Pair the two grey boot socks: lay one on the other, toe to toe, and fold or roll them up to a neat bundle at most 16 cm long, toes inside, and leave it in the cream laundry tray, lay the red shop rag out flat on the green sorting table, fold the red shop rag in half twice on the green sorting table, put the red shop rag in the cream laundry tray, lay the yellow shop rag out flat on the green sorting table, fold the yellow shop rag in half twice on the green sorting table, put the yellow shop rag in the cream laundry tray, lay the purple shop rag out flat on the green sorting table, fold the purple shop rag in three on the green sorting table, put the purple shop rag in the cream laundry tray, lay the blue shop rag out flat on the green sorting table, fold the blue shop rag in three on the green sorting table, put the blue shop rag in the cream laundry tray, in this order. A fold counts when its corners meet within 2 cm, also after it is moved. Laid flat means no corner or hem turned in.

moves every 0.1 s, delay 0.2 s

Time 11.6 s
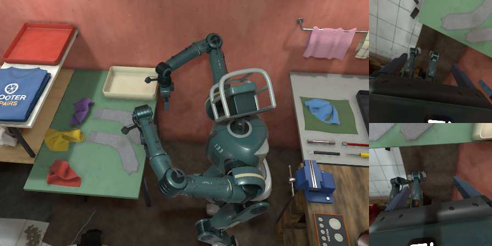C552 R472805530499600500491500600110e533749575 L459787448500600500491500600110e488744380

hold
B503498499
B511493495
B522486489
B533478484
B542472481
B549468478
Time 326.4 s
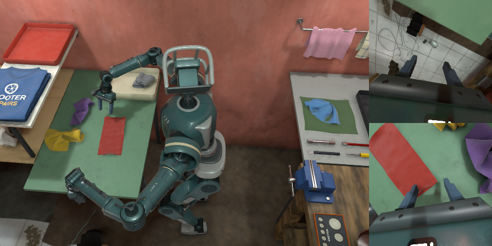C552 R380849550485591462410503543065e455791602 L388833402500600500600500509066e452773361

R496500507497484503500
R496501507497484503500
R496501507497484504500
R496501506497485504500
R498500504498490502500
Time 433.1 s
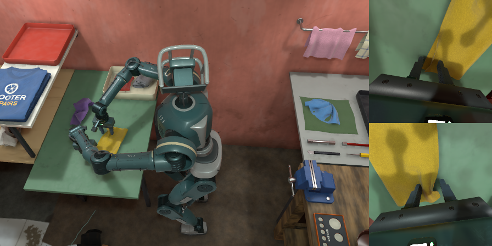C552 R384865522499600500401499516046e428789578 L370862481509600499598491485035e410785425

R496500501
R496500500
hold
hold
hold
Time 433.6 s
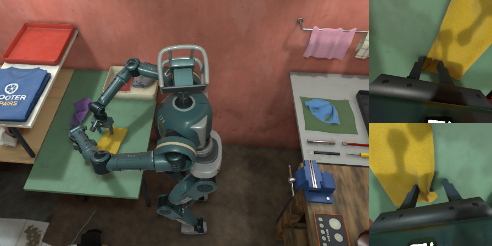C552 R382865522500600500401500516060e428789577 L370862481509600499598491485035e410785425

R500494500500502501497
R500487500500504500494
R501486500500505499500
R502490500500505499490
R504495500
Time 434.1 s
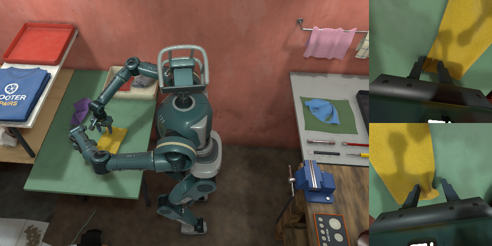C552 R382861522499600500402499519054e428788578 L370862481509600499598491485035e410785425

R505498500500501500490e502495504
R508500499
R510500498500500500490
R512500498
R513500498500500500490
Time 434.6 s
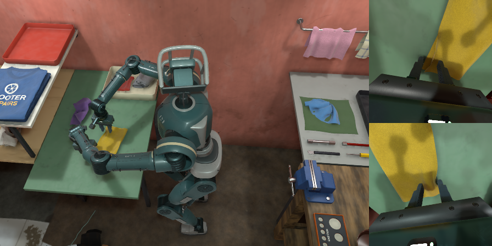C552 R385859521500600500403500523031e428786579 L370862481509600499598491485035e410785425

R512500498
R511501499500500500492
R508501499
R506502499
R503507499
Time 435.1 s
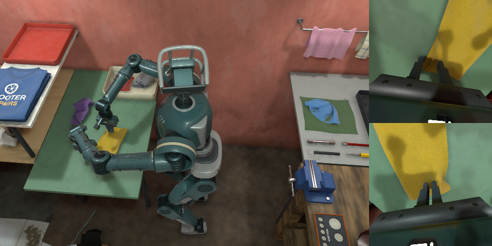C552 R391859521500600500403500523008e430786581 L370862481509600499598491485035e410785425

R501513500
R500514500
R499510500
R500505500
R500502500500500500506
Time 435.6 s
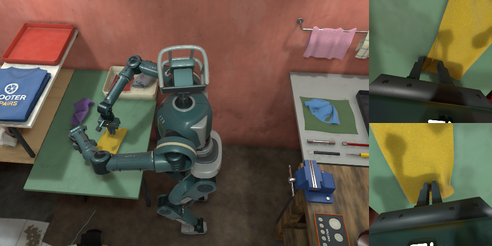C552 R392864520500600500403500523008e430788581 L370862481509600499598491485035e410785425

R499502500
R497502500500500500513
R496502501
R495502501500500500507
R495502502
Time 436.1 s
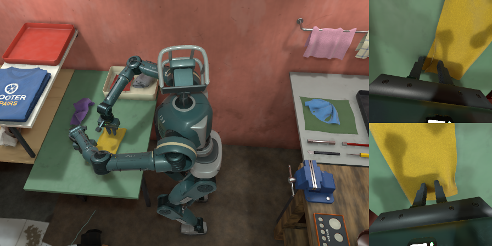C552 R391865520499600500403499523021e430789581 L371862481509600499598491485035e410785425

R496502502500500499508
R496502502
R496502501500500500507
R496502501
R496502502500500500507
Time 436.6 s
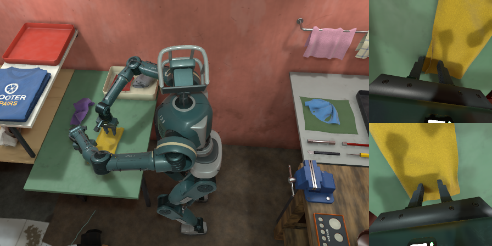C552 R389865521500600500403500523039e429789580 L371862481509600499598491485035e410785425

R495502502
R495502502500500500507
R496502502
R496502502500500499508
R496502501
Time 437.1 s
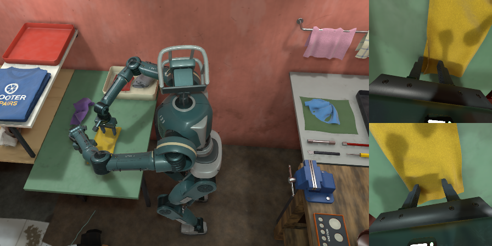C552 R387865521499600500403499523055e429789580 L370862481509600499598491485035e410785425

R496502501500500500507e498497497
R496502501
R496502502500501500507
R496502501
R496502501500500499500
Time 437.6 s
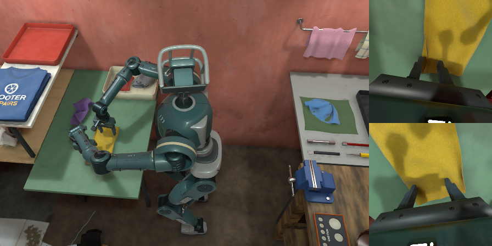C552 R385864522499600500403499523073e429788579 L370862481509600499598491485035e410785425

hold
R499502501
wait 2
R500498501501500503500
R500495501502500507500
R500494501502500509500
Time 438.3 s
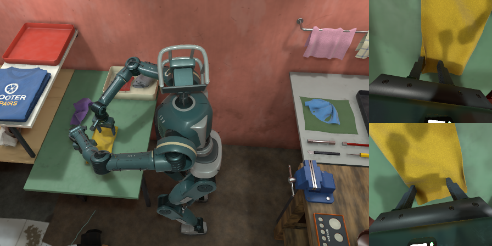C552 R384864522499600500403499523076e428788578 L370862481509600499598491485035e410785425

R500495500502500508500
R500497500501500505500
hold
hold
hold
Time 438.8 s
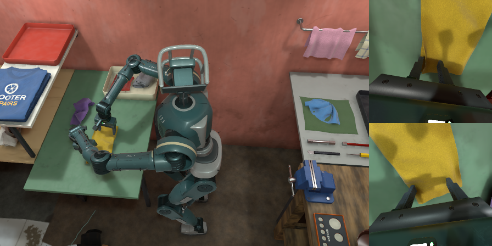C552 R384862522487599503404486523076e430786581 L370862481509600499598491485035e410785425

R502500500
R503500500
R504501500
R504501500
R505500501
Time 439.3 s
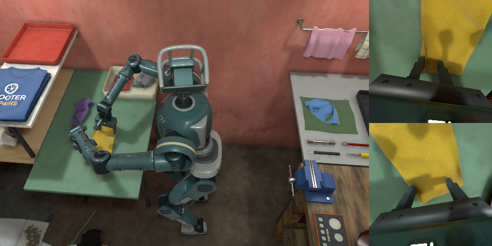C552 R384862522487599503404486523076e430786581 L370862481509600499598491485035e410785425

R505500501
R506500501
R506500500
R504500500
hold
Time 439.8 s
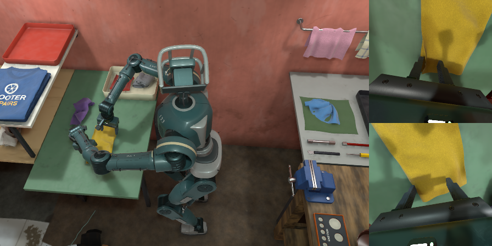C552 R387862523487599503404486523076e431786583 L370862481509600499598491485035e410785425

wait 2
R499495500500498498495
R497489500499495496490
R496488501499494494500
R496492501499495494490
R494496500499496494500
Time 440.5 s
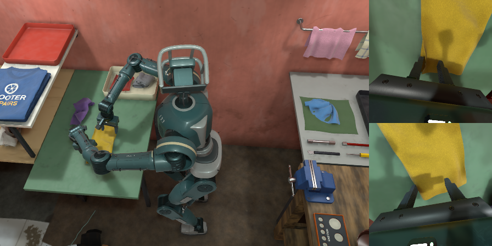C552 R387860523489599502403489520066e431785583 L370862481509600499598491485035e410785425

R492499501499497494488
R489500502499498493500
R487500503499499493488
R485500503499499493500
R484501503499498494488
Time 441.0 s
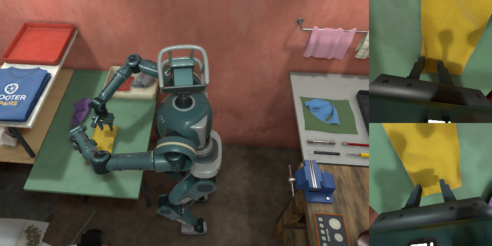C552 R384858523501600500401501513045e429785580 L370862481509600499598491485035e410785425

R483501504499498494500
R483501505500499494488e491501481
R485501504500499494500
R486501503499498494491
R488502502499498493500
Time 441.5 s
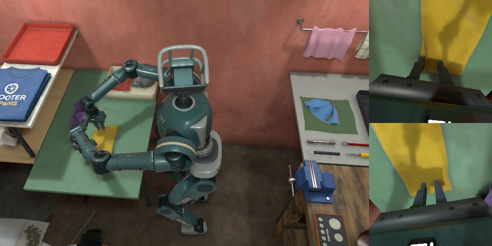C552 R375858525514599499401514510016e425787571 L370862481509600499598491485035e410785425

R489502501500499494500
R492504500500499497500
R495506501
R496509501500500500500
R496510501
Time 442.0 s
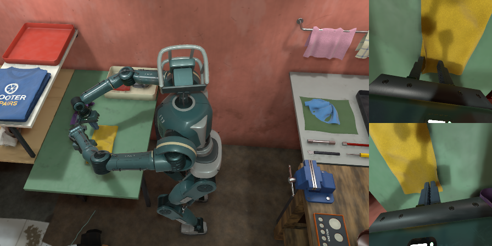C552 R369859526524597498403524507003e421790560 L370862481509600499598491485035e410785425

R497509500
R497507500
R498505500
hold
R501501500
